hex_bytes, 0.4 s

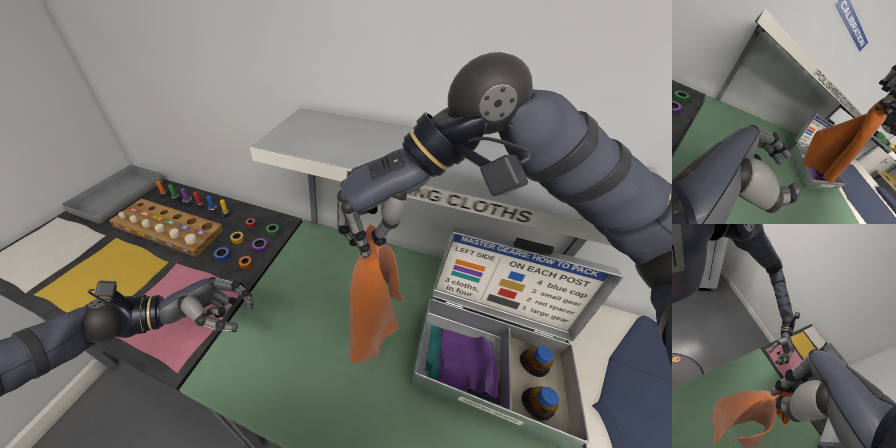R 41 297 277, -2 100 0, -100 -2 -3, 0, tips 14 39 125, 25 48 125, 6 50 126, -11 43 56, -22 42 51. L -180 493 286, 91 24 -34, -35 0 -94, 35, tips 15 -22 125, 24 -72 125, 6 -72 125, -10 -40 66, -21 -39 59. Head 0 43. Camera 721, 0 68 73, 100 0 0

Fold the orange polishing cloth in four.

7FF7FB81783180573CFFF80080080080080080080080080080080080080080080082579580D8258B57E6A33800800800800800800800800800800800800800800800800800
